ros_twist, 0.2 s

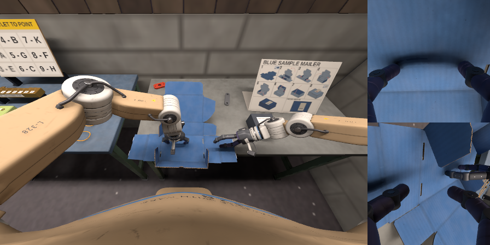R 350 -173 871, 2 79 -61, -2 61 79, 47, tips 0 -33 146, 0 31 146. L 382 37 819, 18 -1 -98, 3 100 -1, 73, tips 0 45 146, 0 -44 146. Base. Head 0 54. Camera 88 -2 1412, 58 0 -81, 0 -100 0

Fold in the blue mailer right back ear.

right_twist: {linear: {x: 0.191, y: -0.075, z: -0.046}, angular: {x: 0.03, y: 0.08, z: -0.08}}
right_gripper: {position: 0.047}
right_thumb: {thumb_x: 0.000, thumb_y: 0.000, thumb_z: 0.000}
right_index: {index_x: 0.000, index_y: 0.000, index_z: 0.000}
left_twist: {linear: {x: 0.000, y: 0.000, z: 0.000}, angular: {x: 0.00, y: 0.00, z: 0.00}}
left_gripper: {position: 0.073}
left_thumb: {thumb_x: 0.000, thumb_y: 0.000, thumb_z: 0.000}
left_index: {index_x: 0.000, index_y: 0.000, index_z: 0.000}
cmd_vel: {linear: {x: 0.000, y: 0.000}, angular: {z: 0.00}}
head: {pan: 0.00, tilt: 0.00}
